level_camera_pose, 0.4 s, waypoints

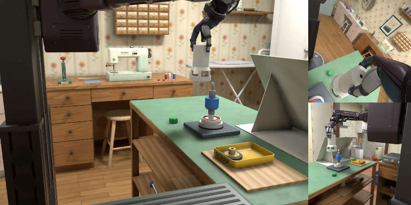R 167 52 1049, 0 100 0, -57 0 82, 51, tips 13 7 105, 21 70 106, 5 71 105, -8 34 49, -17 33 44. Base. Camera 334, 0 23 97, 100 0 0
R542513512500600500443500582051t500500500i500500500m500500500r500500500l500500500 B500500500

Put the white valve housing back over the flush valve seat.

R548507495500600500430500572036t502522497i498488499m500488498r499501499l500501499
